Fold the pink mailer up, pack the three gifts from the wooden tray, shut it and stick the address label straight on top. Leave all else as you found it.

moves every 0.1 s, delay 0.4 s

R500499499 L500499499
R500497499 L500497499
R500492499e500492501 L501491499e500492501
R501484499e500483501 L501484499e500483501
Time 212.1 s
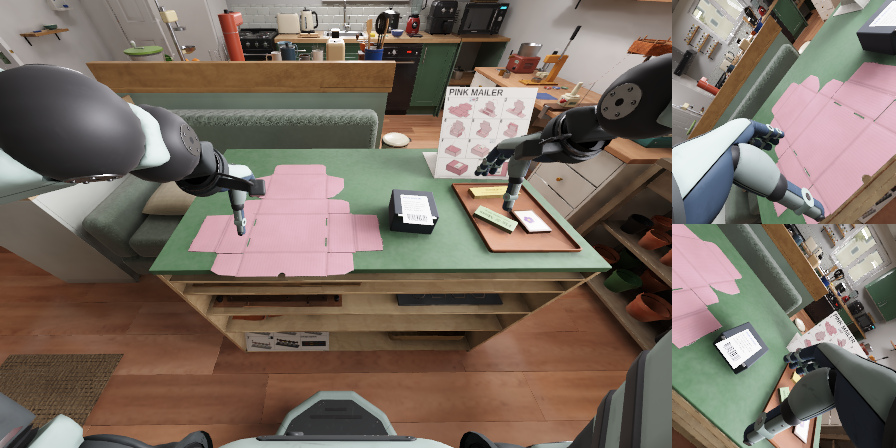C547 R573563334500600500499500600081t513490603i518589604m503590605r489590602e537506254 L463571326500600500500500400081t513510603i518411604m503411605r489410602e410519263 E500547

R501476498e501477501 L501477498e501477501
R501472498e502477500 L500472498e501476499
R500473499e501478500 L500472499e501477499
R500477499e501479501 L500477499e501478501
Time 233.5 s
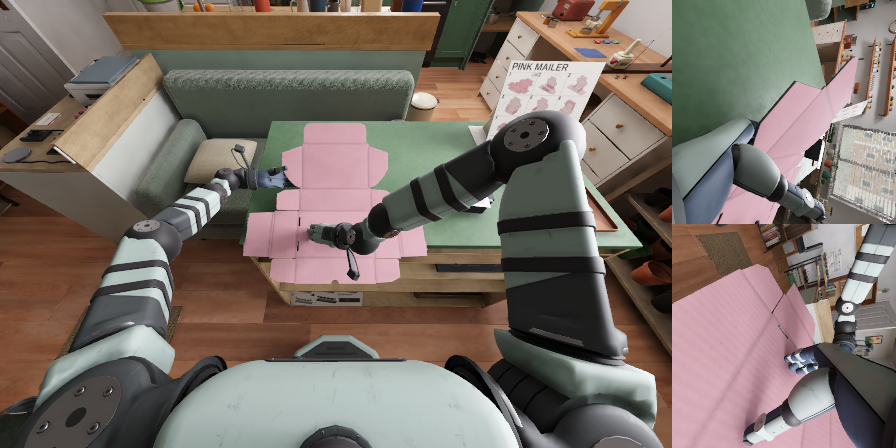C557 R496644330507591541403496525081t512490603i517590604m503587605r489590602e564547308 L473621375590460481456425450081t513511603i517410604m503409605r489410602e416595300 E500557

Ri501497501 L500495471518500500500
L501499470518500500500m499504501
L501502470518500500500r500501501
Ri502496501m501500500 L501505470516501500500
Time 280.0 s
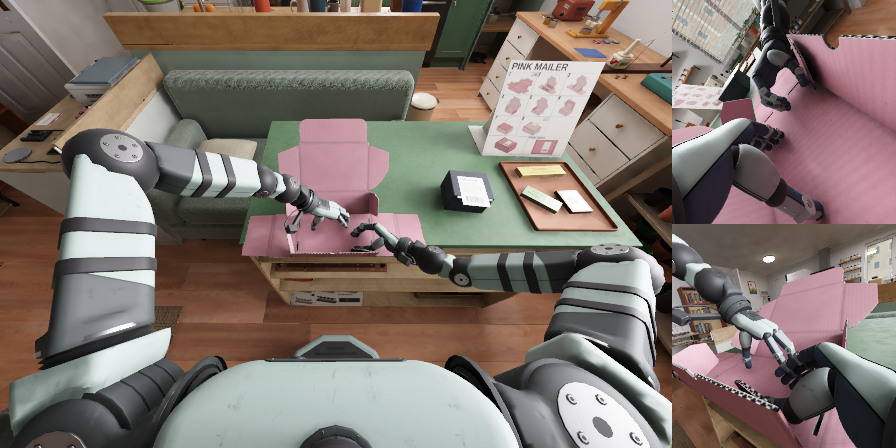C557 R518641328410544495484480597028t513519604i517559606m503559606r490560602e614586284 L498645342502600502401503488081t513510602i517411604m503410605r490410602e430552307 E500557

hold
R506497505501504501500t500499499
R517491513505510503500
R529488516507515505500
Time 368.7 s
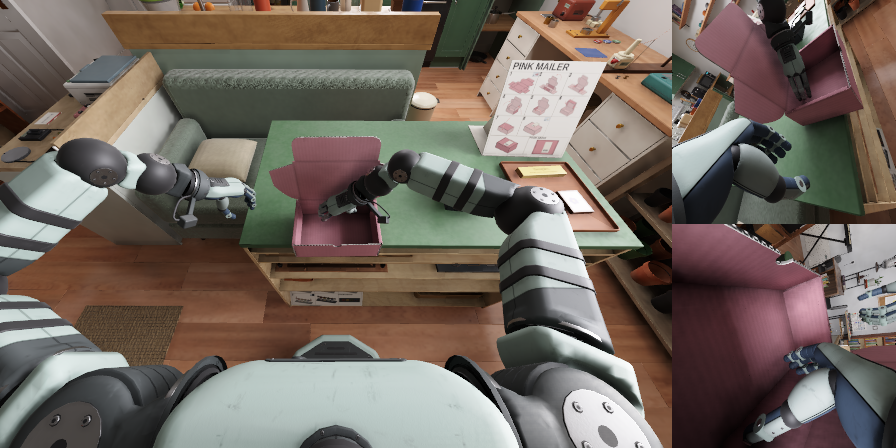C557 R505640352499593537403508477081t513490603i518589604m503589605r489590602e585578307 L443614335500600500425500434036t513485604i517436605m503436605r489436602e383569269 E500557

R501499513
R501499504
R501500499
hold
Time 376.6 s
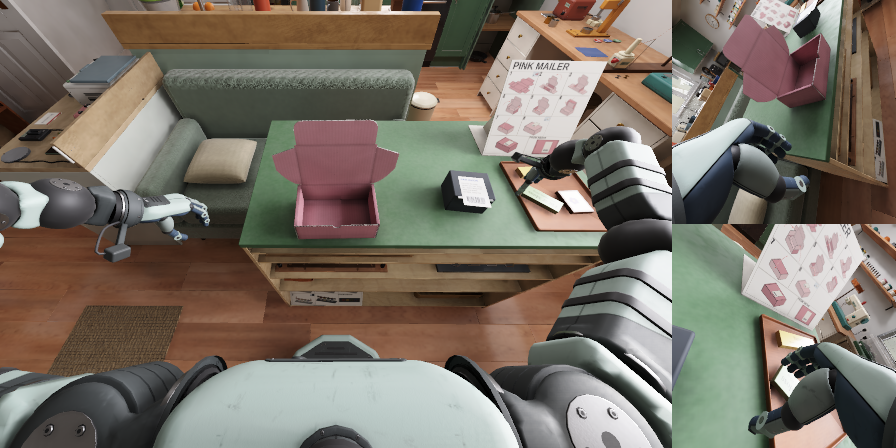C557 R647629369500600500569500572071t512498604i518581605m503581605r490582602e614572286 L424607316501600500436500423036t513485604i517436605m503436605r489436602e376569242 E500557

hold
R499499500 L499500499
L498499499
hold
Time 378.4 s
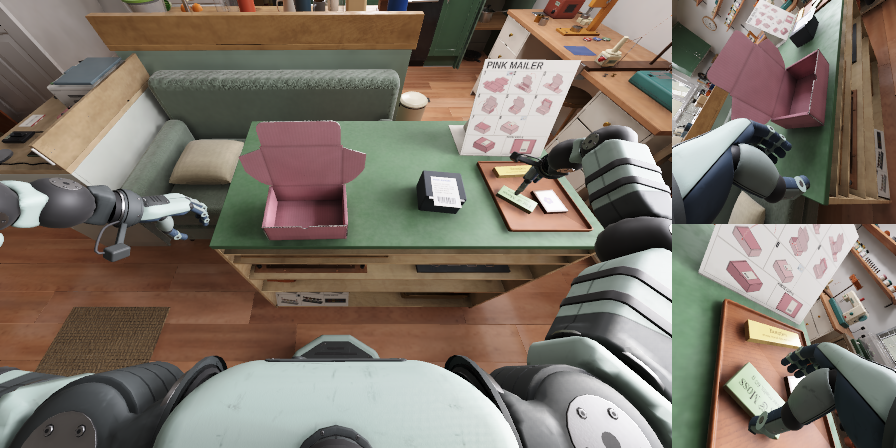C557 R646630370500600500569500572071t512498604i518581605m503581605r490582602e610572287 L423606316500600500436500423036t513485604i517436605m503436605r489436602e374569242 E500557

L506497499501500501500
L504498499
hold
hold
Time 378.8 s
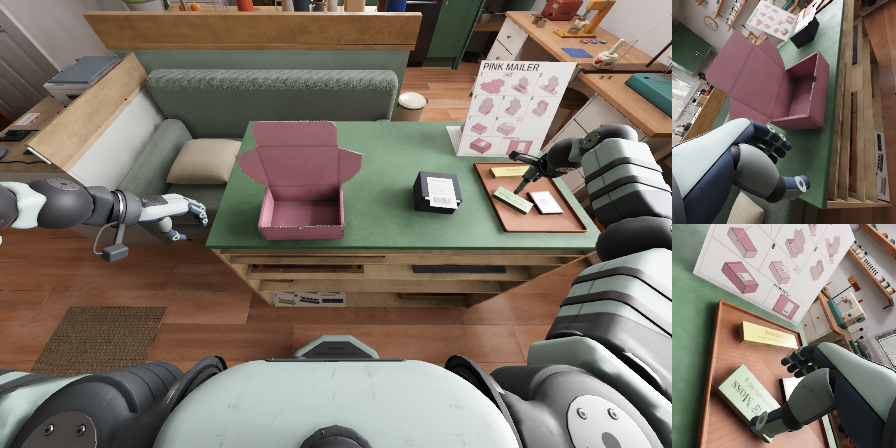C557 R646628370501600500569499572071t512498604i518581605m503581605r490582602e614572287 L424607316501600500436501423036t513485604i517436605m503436605r489436602e377569242 E500557

hold
hold
R502518499500499500500
R504536499
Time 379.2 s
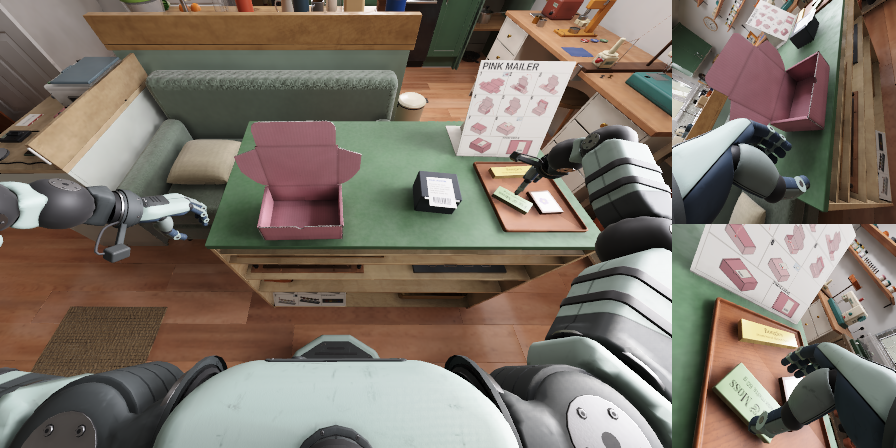C557 R646629370500600500569500572071t512498604i518581605m503581605r490582602e612572287 L424606317500600501436501423036t513485604i517436605m503436605r489436602e376569242 E500557

R503540499500499500500
R501531500
R499517499
R498506498
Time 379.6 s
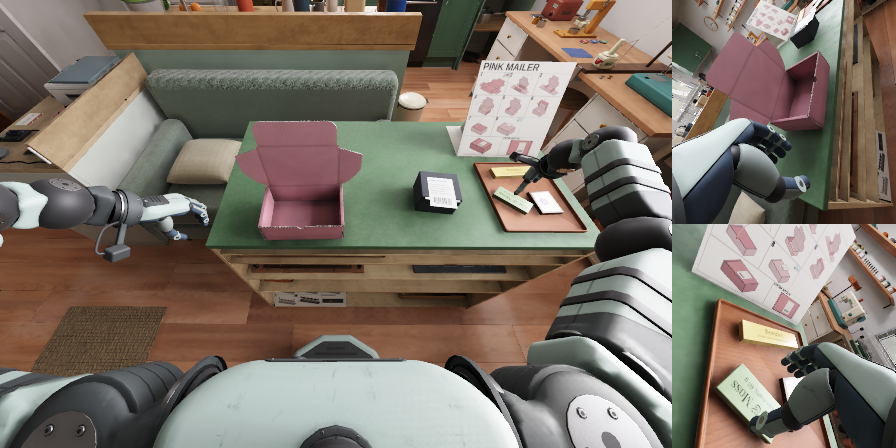C557 R647631370500600500569500572071t512498604i518581605m503581605r490582602e613573287 L424607317500600501436501423036t513485604i517436605m503436605r489436602e376569242 E500557

hold
hold
hold
R500499499
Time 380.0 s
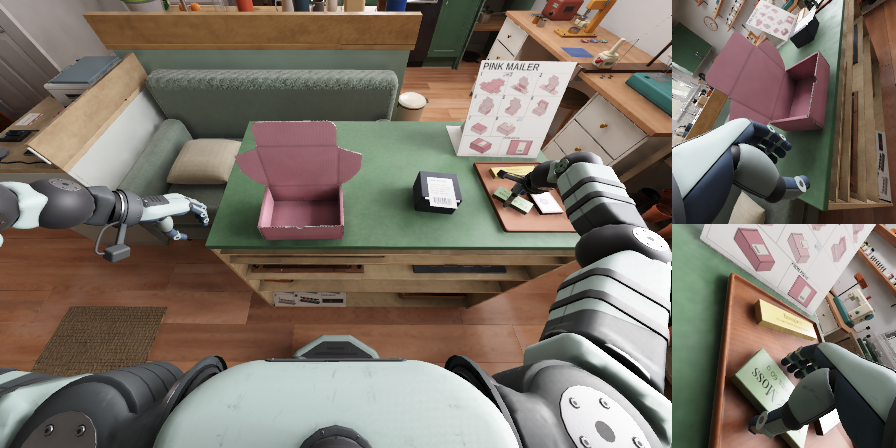C557 R647644370500600500568500573071t512498604i518581605m503581605r490582602e611579288 L424607317500600501436501423036t513485604i517436605m503436605r489436602e376569242 E500557

Rt500505500i500495500m500496500r500497500
Rt500506500i500493500m500495500r500495500
Rt500506500m500495500
Rt500506500i500493500m500495500r500495500
Rt500506500i500493500m500495500r500495500
Rt500506500i500494500m500495500r500495500
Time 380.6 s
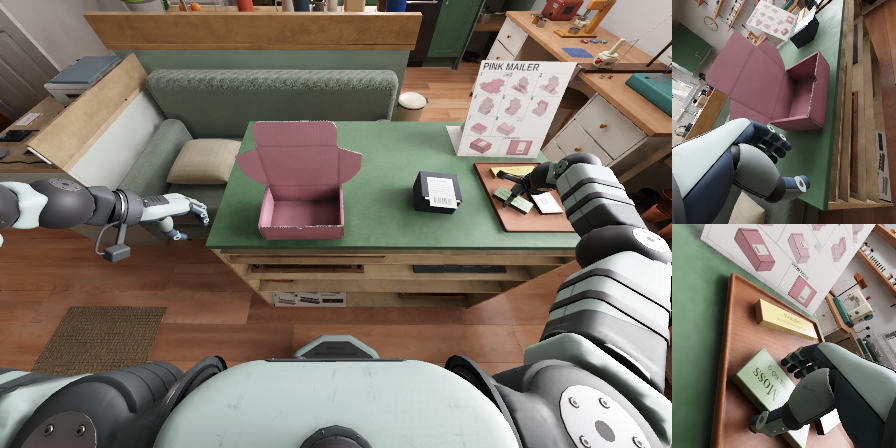C557 R647644370501600500568500573067t512500604i518579605m503580605r490580602e612579288 L424607317500600501436501423036t513485604i517436605m503436605r489436602e376569242 E500557

Rt500505500i500494500m500495500r500495500
Rt500505500i500495500m500495500r500495500
Rt500499500i500500501m500495500r500495500
Rm500495500r500495500
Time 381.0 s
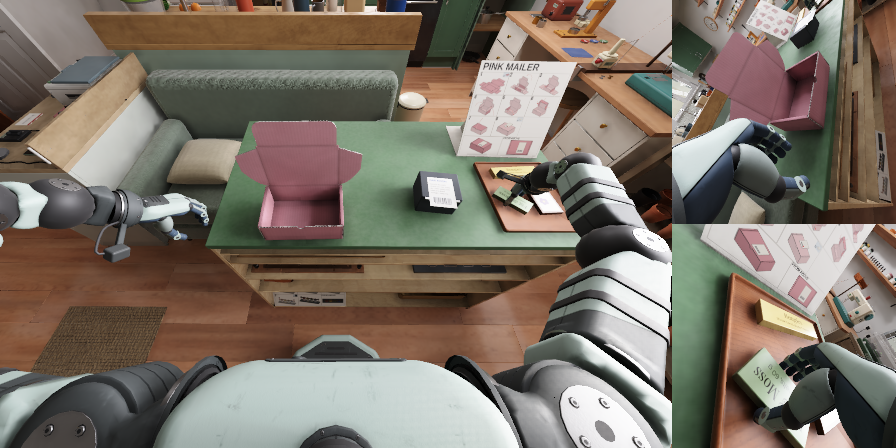C557 R647644370500600500568500573053t512506604i518570605m503574605r490574602e612579288 L424607317500600501436501423036t513485604i517436605m503436605r489436602e376569242 E500557

Rm500495500r500495500
Rt500505500i500498499m501500500r500495500
Rt501515499i500493499m500499500
Rt501524497i499489498m500497499
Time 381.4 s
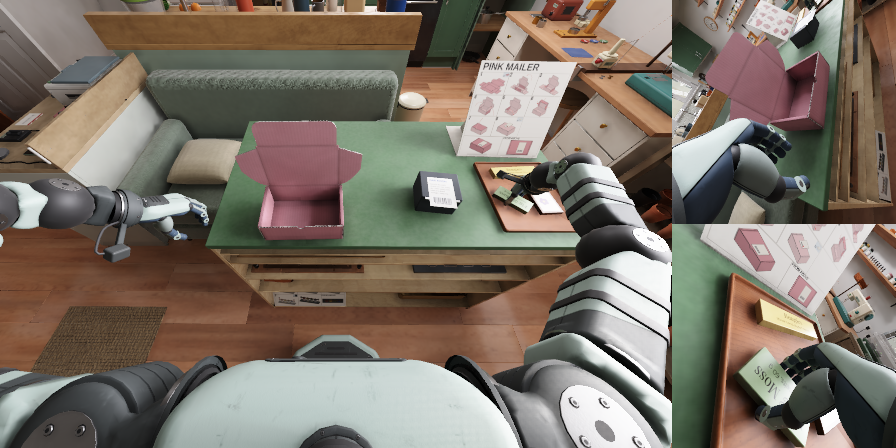C557 R647644370500600500568500573049t512508604i518569606m503568605r490568602e612579288 L424607317500600501436501423036t513485604i517436605m503436605r489436602e376569242 E500557

Rt501525496i499488498m500495499r500497499
Rt501525496i499486498m500493499r500496499
Ri500486498
hold
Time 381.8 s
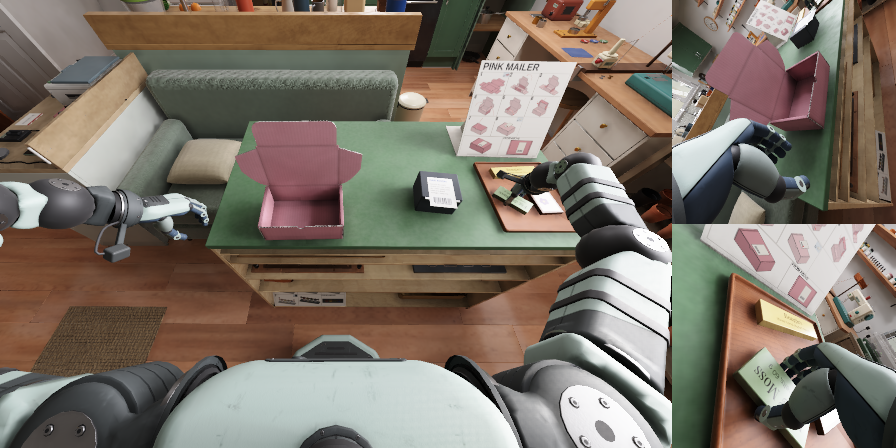C557 R647644370500600500568500573046t513508604i518567605m503567605r490565602e612579288 L424607317500600501436501423036t513485604i517436605m503436605r489436602e376569242 E500557

hold
hold
hold
R500499498
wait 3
R500479498t500525495
R500459498
R500447498
R496449497500499500500
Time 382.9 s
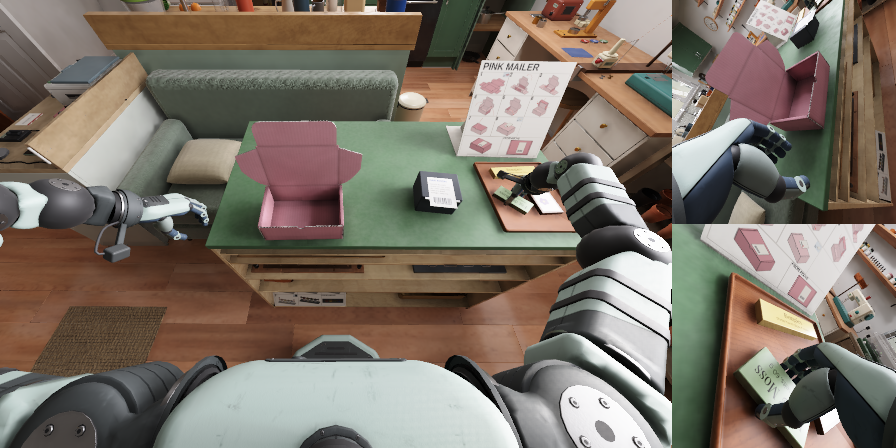C557 R647644370500600500568500573045t513510605i518567605m503567605r489566602e612579288 L424607317500600501436501423036t513485604i517436605m503436605r489436602e376569242 E500557

R483455494500496500500e506484494
R468464490500492500500e511492485
R454478485500489500500
R444491483500486500500t499524495
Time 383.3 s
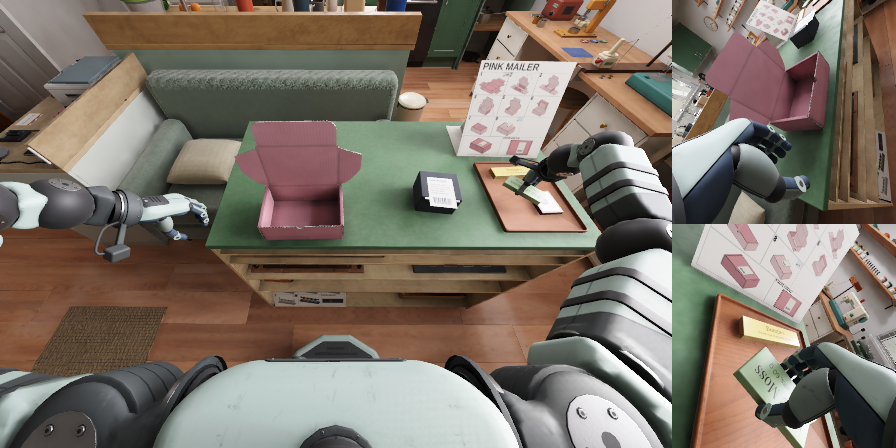C557 R648628370500600500568500573045t513510605i518567605m503567605r489566602e613572287 L424607317500600501436501423036t513485604i517436605m503436605r489436602e376569242 E500557

R439499482499485500500
R437500482499485501500
R437500482499485501500e502491495
R438500482499484501500e501482495
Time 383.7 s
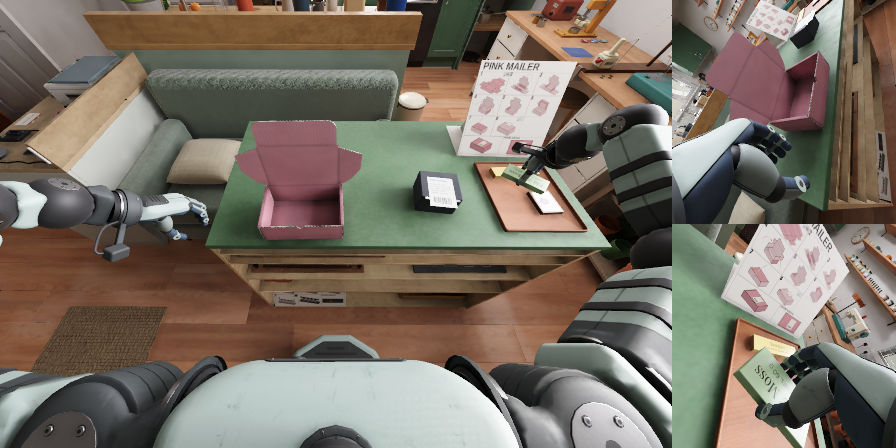C557 R633616366501600501559499581045t513510605i518567605m503567605r489566602e617568281 L424606317500600501436501423036t513485604i517436605m503436605r489436602e376569242 E500557

R438500481500484500500e498481500
R438500481500485500500e495484505
R439501482499485500500e491486511
R439499483499485501500e489484513
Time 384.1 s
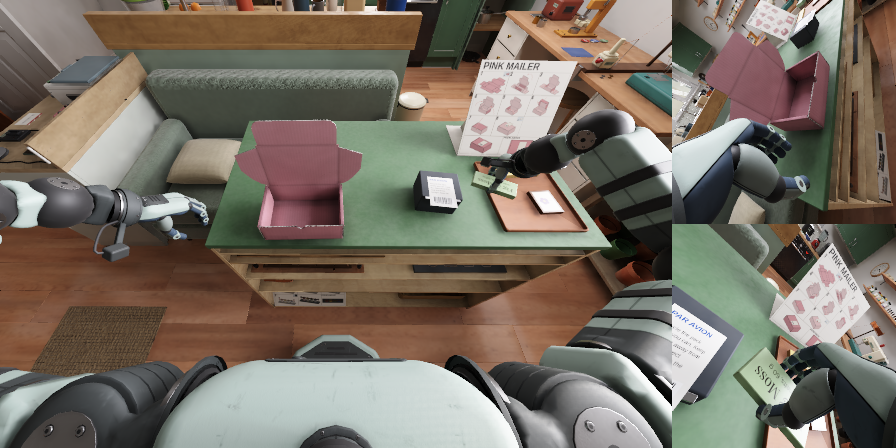C557 R607615359501600500540499592045t512510604i518567605m503567605r489566602e621566276 L424606317500600501436501423036t513485604i517436605m503436605r489436602e376569242 E500557

R439499482499485501500e485482516
R439499482500485500500
R440499482500485500500
R440499483500485500500
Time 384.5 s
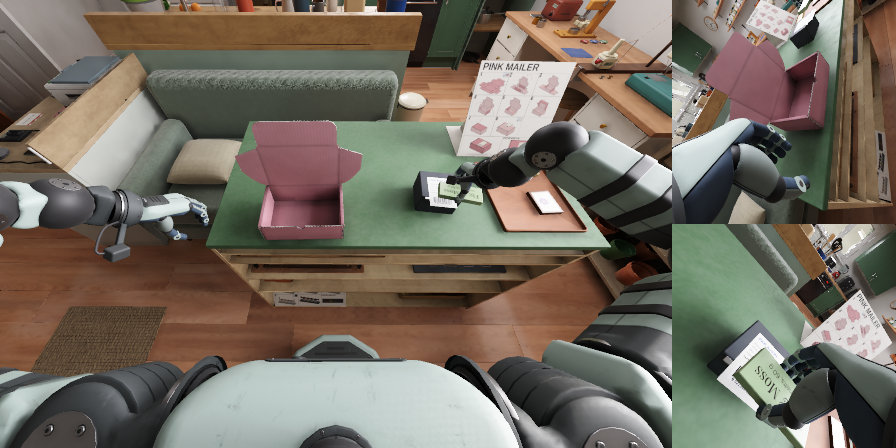C557 R582616352501600500518499598045t512510604i518567605m503567605r489566602e619560277 L424607317500600501436501423036t513485604i517436605m503436605r489436602e376569242 E500557

R440499483500485500500e470482524
R439499484500485500500
R440500487500488500500
R440501492500492501500
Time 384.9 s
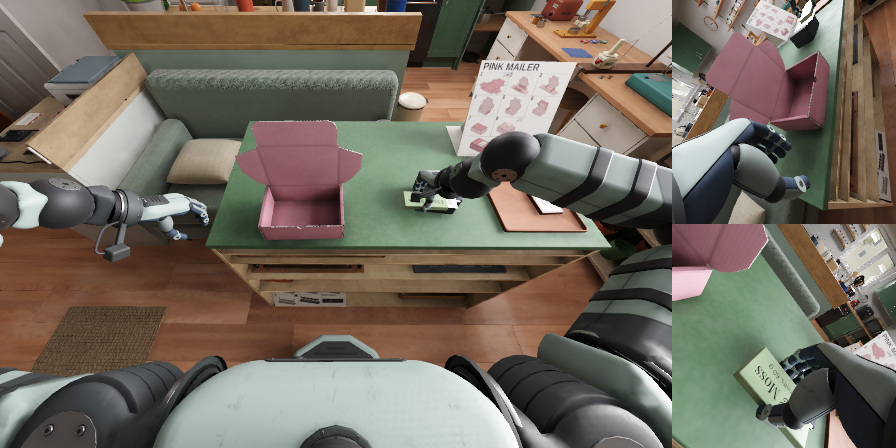C557 R556616345500600500497500600045t512510604i518567605m503567605r489566602e612553285 L424607317500600501436501423036t513485604i517436605m503436605r489436602e377569242 E500557

R442503499e447494528
R444505505500501500500
R445506510500505500500e435492519
R447506513500507500500e433494513
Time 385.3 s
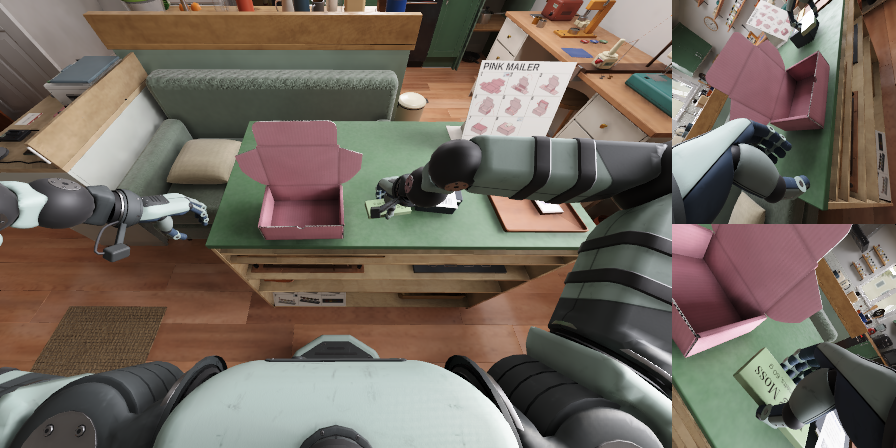C557 R531616339501600501478500598045t512510604i518567605m503567605r489566602e598546295 L424607317500600501436501423036t513485604i517436605m503436605r489436602e377569242 E500557

R448505515501508500500
R448506515501508501500
R448508514501508501500
R452511513500508501500
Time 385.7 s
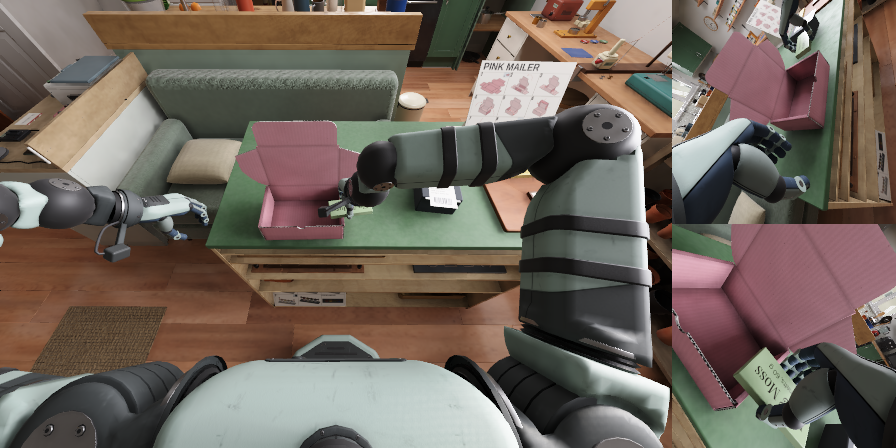C557 R507618342500600500481500598045t512510604i518567605m503567605r489566602e573543305 L424607317500600501436501423036t513485604i517436605m503436605r489436602e377569242 E500557

R467523509500506500500
R484534505
R496541501e489531505
R501541500501500501500e496532506
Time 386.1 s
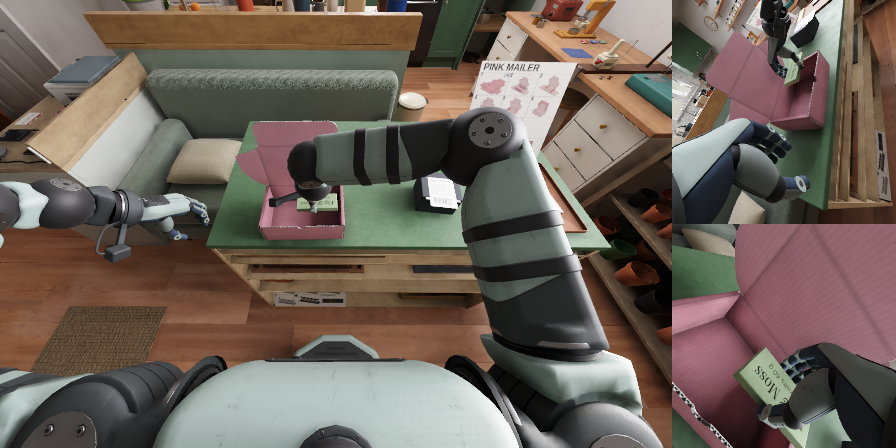C557 R485622348500600500492500600045t512510604i518567605m503567605r489566602e547545307 L424607317500600501436501423036t513485604i517436605m503436605r489436602e377569242 E500557

R502532499e497527505
R501521499
R501509499
hold
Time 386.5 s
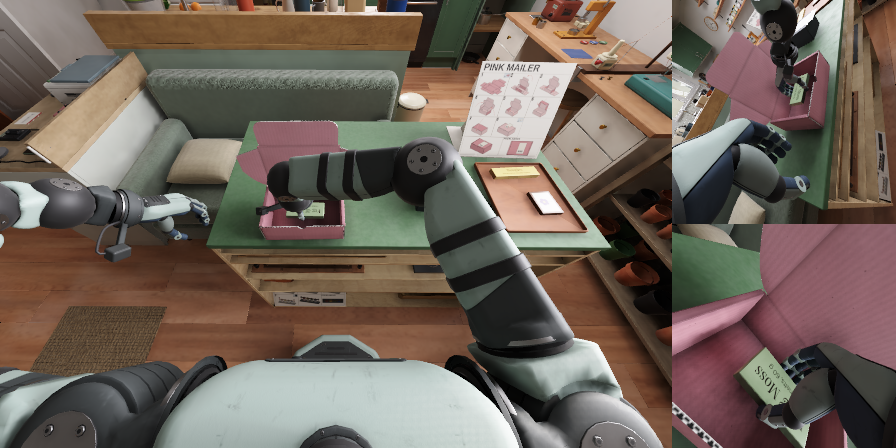C557 R478636350501600499496501600045t512510604i518567605m503567605r489566602e534555307 L425607317500600501436501423036t513485604i517436605m503436605r489436602e377569242 E500557

R501499499
hold
Rt501519498i500490499m500494499r501497500
Rt500506500i500497500m500498500r500499500
